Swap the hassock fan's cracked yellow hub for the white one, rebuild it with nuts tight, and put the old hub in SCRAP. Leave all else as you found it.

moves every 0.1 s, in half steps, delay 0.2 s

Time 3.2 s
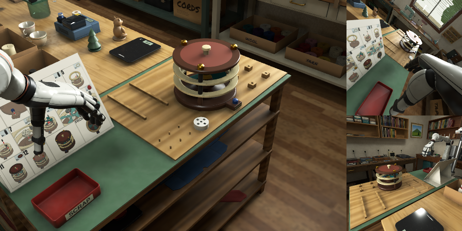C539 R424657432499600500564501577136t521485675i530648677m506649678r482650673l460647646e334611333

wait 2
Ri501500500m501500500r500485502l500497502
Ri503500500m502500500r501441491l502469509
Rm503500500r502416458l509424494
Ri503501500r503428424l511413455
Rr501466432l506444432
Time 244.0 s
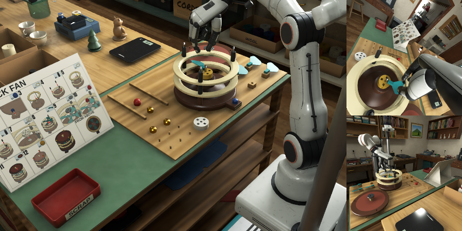C539 R524674572494600500407494465010t521544677i522589678m509562605r486556593l470555585e588618490

hold
hold
Rm499500501
hold
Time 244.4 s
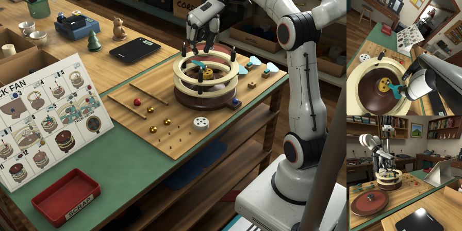C539 R523674571494600498408493461010t521544677i522589678m509562605r486556593l470555585e587619492

Ri501500500
hold
R501498498
hold
R501498496
hold
R501498498
R501500498
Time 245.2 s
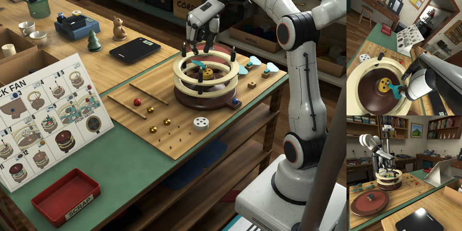C539 R523674570493600497408493461010t521544677i523589678m508562606r486556593l470555585e587618492

R505512491
R508524486
R510532486
R508538488
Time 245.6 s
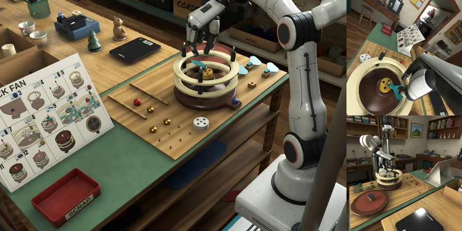C539 R523677569494600497408493461010t521544677i523589678m508562606r486556593l470555585e588618490

R505540491
R503536497m499500500
R502528499
R502522499
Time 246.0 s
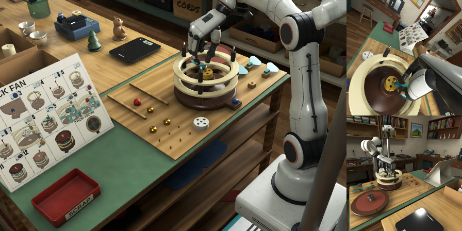C539 R524686567494600497408493461010t521544677i523589678m508562606r486556593l470555585e588617489

R501514498
R501506498
R501500498
Ri501500500m499500500
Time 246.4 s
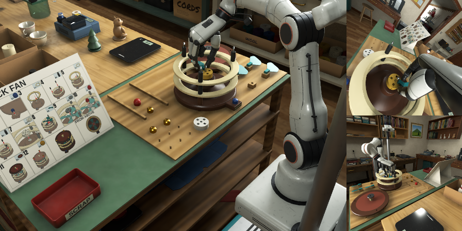C539 R524690567494600497408493461010t521544677i523589678m508562606r486556593l470555585e588617489

Rt500503500i501499500
Rt500506500i501493500
Ri501491500
Rt500505500i500496500
Rt500505500i500498500
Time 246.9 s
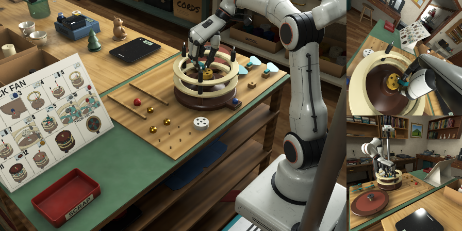C539 R524689567493600497408493461003t521548677i524584678m507562606r486556593l470555585e588617489

Rt501504499i500497499m500500499l500500499
Rt501506498i500493498m501499495r499501496l500500496
Rr500500496l501500496
Rm501500495r500500496l501501496
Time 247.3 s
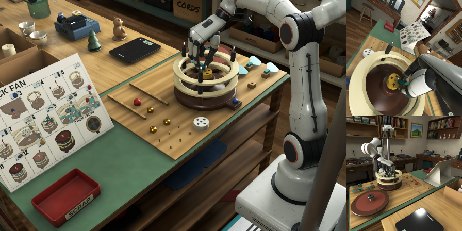C539 R524689567493600497408493461000t521551677i524583678m507562605r486557593l470555584e588617489

Rt501504499i500495499m501500495r500500496l501501496
hold
Ri499496499m501500496r499501497l500501498
Rr499502499
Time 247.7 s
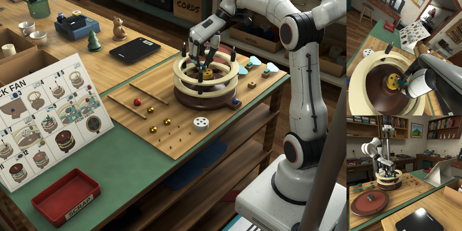C539 R524689567493600497408493461000t521550677i524582678m509562598r486557587l470556578e588617489

hold
hold
R501490498
R502482499
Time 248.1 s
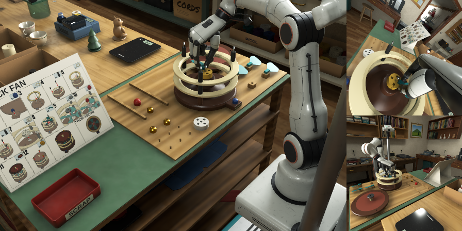C539 R524689567494600497408493461000t521550677i522582678m509562596r486558586l470557578e588617489

R502476499
R502474499
R502460499
R508444500500502500500
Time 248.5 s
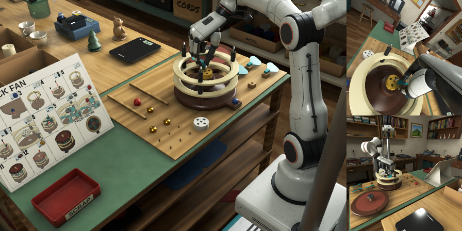C539 R524685567493600497408493461000t521550677i522582678m509562596r486558586l470557578e589617489

R533432501500514500500t500505499
R562428503502528501500
R580428504502534501500
R584434504502536501500
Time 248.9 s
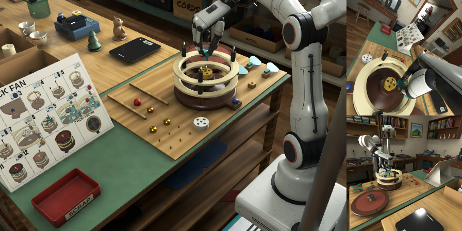C539 R531671568493600499404493472000t520550677i522582678m509562596r486558586l470557578e592615483

R590442505501538498500i501495498
R594454504501538498500t500506498i501494498r500501499l500500499
R594484506502536499500t500507498m500501498r500501498
R591516508502532499500i501493498m500501497r500501497l500501498
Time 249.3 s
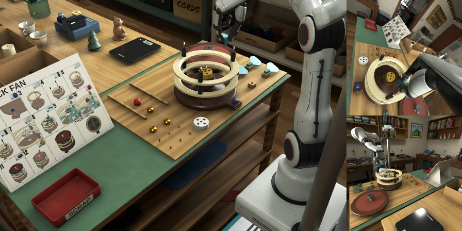C539 R551659570492600502400492500000t520550677i523581678m509562596r486558586l470557578e598611472

R577554506501534498500t501508498m500501496r500501496l501501497
R559584505501538496500m500500496
R545598503503544497500r500501497
R539602501503546497500
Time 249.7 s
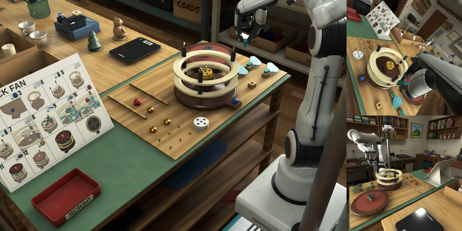C539 R568668571493600504404492527000t519551677i523581678m509563592r486560582l469558574e599610462

R535600500503542497500
R533600501505538497500l500501499
R525586501505532497500
R518566501505524497500
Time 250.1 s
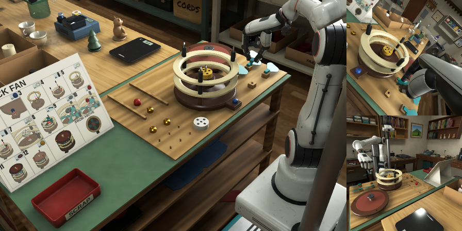C539 R576691572496600506418493556000t519551677i523581678m509563591r486560581l469558574e599610453

R513544499503516497500
R506524500503508497500
R502510501502504499500
R501506498t501505499i501495499l501499501
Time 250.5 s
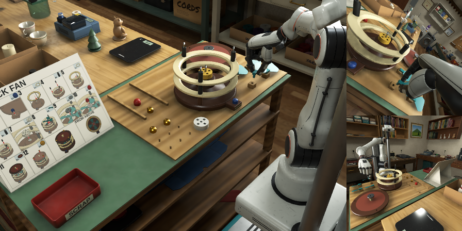C539 R580701572498600508426493567000t519551677i523581678m509563591r486560581l469559573e598610450

Rt501504499i500496499m500500502r500500502l501499502
Rm500499504r500499503l501499503
Rr500499504l501499503
Ri501496499m500500503
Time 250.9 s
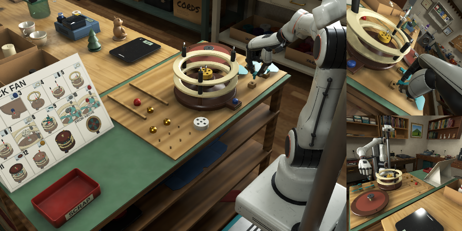C539 R580702572498600509426493567001t519550677i523581678m509563593r486560582l470558575e598610450

hold
hold
hold
hold
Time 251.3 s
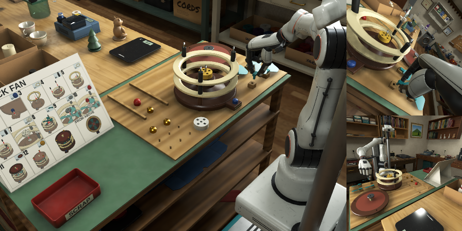C539 R580702572498600509426493567001t519550677i523582678m509563596r486559585l470557577e598610450

hold
R498500501
hold
Rm500499501r500500501l500500501
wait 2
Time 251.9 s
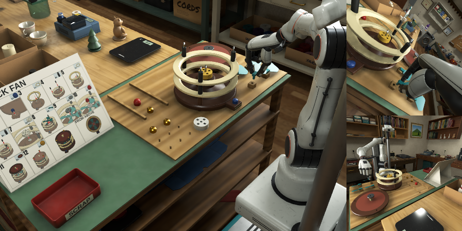C539 R579702573498600509426493567000t519550677i523582678m509562596r486559586l469557577e598610450

R496508493505510497500
R491516489507520496500
R492516491505514497500
R497514497502506499500t501505498i500495498
R500510500t502506498i501494498m500501499r500500499l501500499
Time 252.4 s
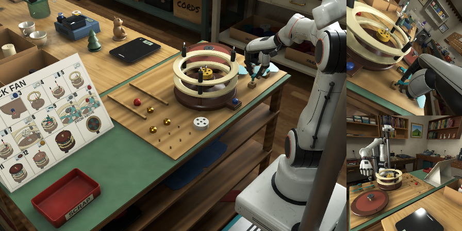C539 R578705571501599512433492573000t519550677i523582678m509562596r486559586l469557578e598611445

R499508502t501505499i500496499
R499506504l501500500
R499506504m500500501
R499504502r499500501
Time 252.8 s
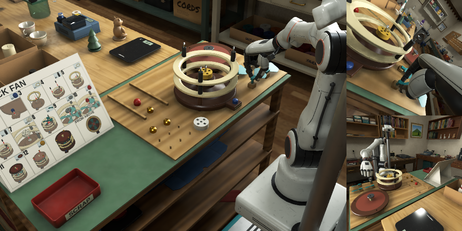C539 R578707572502599512433492574001t519550677i523582678m510563596r486559585l470557577e599610446

R500504500
hold
hold
R500500500
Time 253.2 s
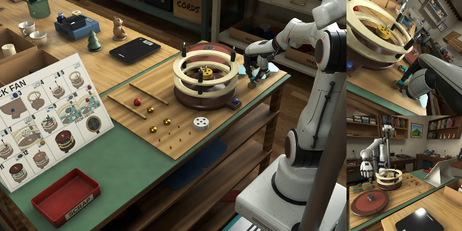C539 R578708572502599512433492574000t519550677i522582679m510563597r485559586l470557578e599610447

hold
hold
R500504500
R501508498
R501510498
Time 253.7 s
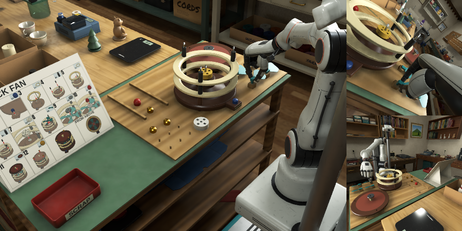C539 R578708572502599512433492574001t519550677i522582679m510563597r485559586l470557578e599610447

R500510500
R500510500
R500508500
hold
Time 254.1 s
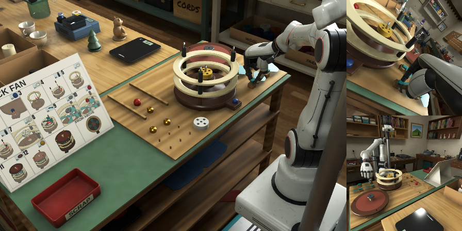C539 R578710572502599512433492574000t519550677i522582679m510563597r485559586l470557578e599610448

R500498500
hold
R500500500
hold
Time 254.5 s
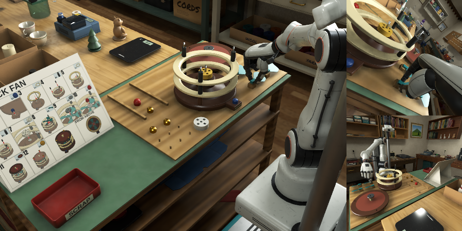C539 R578710572502599512433492574000t519550677i522582679m510563597r485559586l470557578e599610448

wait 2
Rt501503499i501497499
Rt500501500i500499500
Rt500499500i500501500
Rt500499500
Rt500498500i499502500
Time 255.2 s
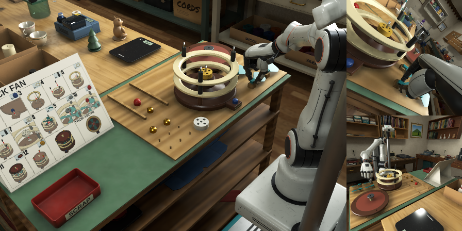C539 R578710572502599512433492574002t519550677i523582679m510563597r485559586l470557578e599610448

Rt500497500i499503500
Rt501494500i499506500m500500501r500500501l500500501
Rt502494500m500499504r500498504l500498503
Rm499498505r500498505l501498504
Rt502500500m499498505l501498504
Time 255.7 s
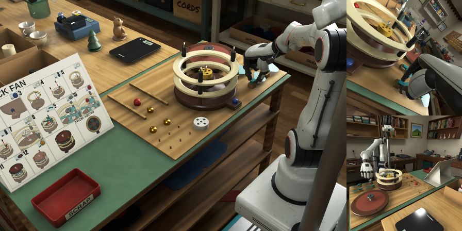C539 R578711572502599512433492574008t519545677i522586679m510563597r486559586l469557578e599610448

Rm499500503r500500503
R498498499m500501503r500500503l500500502
R498494499l500501502
R500472500
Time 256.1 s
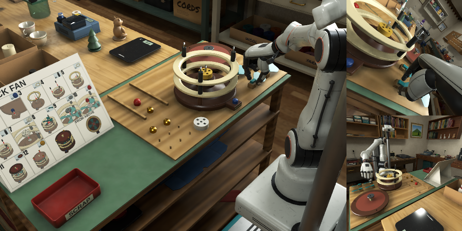C539 R578711572501599512433492574010t521544677i522589679m509561603r486557592l470555583e599610448

R501448498t500499500i500501500m500500501
R492426498t500493500i500507499
R484410497498500501500t500488500i500512499
R478400496496500501500t500484500i499517500
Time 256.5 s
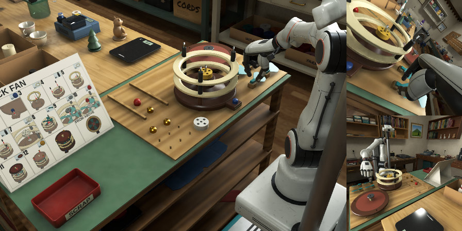C539 R578703572501599512433492574011t521543677i522589679m509562605r486557593l469556584e598611443

R474394495494500500500t500483500i499518500
R472394496494500500500
R470392495496500501500i500506500
R466396494494500500500
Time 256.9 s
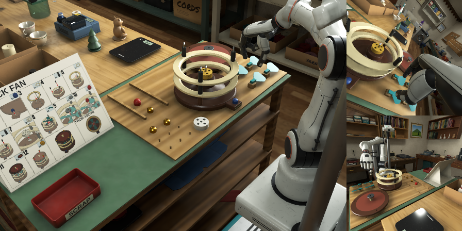C539 R573681571501600510433494574039t521525677i521609678m509562605r486557594l469556584e599611441

R456398494494500500500
R438420490494500500500
R420452487
R410498486498500501500
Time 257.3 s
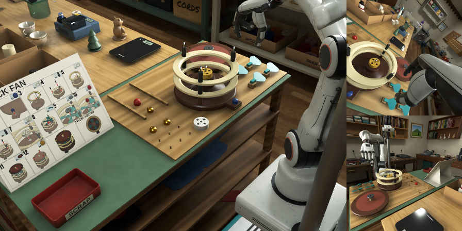C539 R564658569501600506433496574045t521521677i521612678m509562605r486557594l469556584e601611443

R406538485497500503500
R411564485495500503500
R419568485495498503500
R432560489
